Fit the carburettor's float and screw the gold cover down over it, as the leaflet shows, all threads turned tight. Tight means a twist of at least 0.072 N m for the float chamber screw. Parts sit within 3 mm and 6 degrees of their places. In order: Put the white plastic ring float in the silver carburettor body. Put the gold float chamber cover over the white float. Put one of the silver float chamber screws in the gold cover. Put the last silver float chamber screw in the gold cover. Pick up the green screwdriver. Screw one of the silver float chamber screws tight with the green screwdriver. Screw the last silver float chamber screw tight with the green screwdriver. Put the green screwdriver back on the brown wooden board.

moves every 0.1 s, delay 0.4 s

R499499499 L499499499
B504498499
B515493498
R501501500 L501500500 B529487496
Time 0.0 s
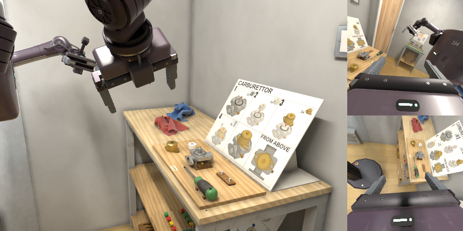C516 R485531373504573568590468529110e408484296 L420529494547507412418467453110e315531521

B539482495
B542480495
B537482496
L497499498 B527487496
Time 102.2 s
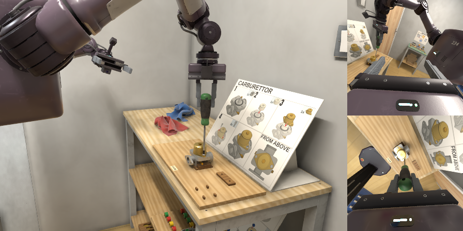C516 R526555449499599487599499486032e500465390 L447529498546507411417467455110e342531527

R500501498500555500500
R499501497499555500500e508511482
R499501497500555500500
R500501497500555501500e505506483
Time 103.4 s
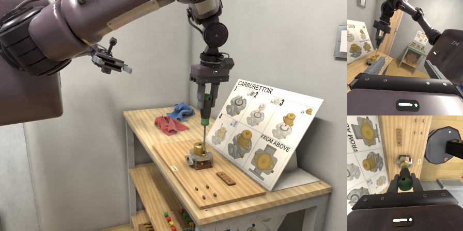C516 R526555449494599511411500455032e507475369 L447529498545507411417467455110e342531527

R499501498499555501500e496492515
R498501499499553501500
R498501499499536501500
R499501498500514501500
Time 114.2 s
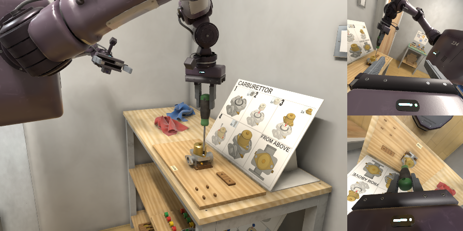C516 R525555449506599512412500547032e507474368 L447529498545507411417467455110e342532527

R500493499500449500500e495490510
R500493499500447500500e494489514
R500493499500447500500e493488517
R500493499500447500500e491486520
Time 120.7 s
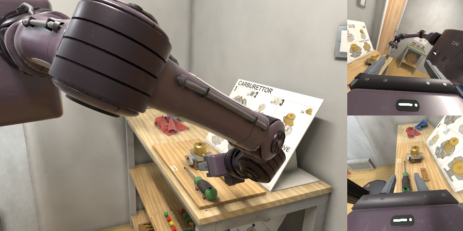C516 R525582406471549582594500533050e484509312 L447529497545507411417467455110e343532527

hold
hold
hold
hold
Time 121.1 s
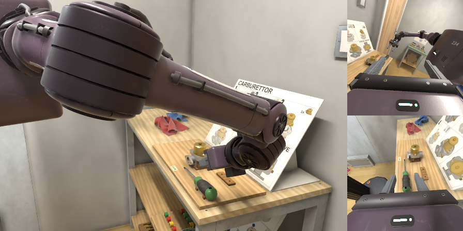C516 R525580405472553580594500533050e483509311 L447529497545507411417467455110e343532527

hold
hold
hold
hold
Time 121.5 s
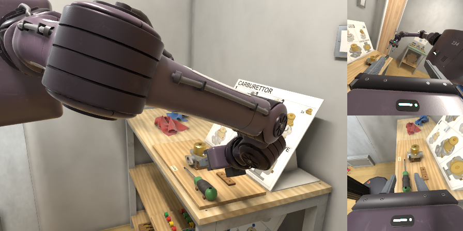C516 R525580406472553580594500533050e483509311 L447529497545507411417467455110e343532527

hold
hold
hold
hold
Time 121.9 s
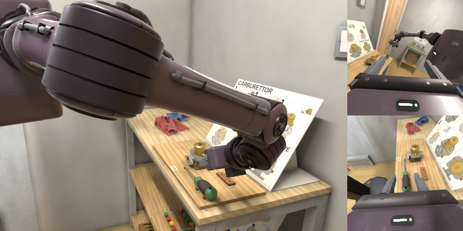C516 R525580406472553580594500533050e483509311 L447529497545507411417467455110e343532527

done
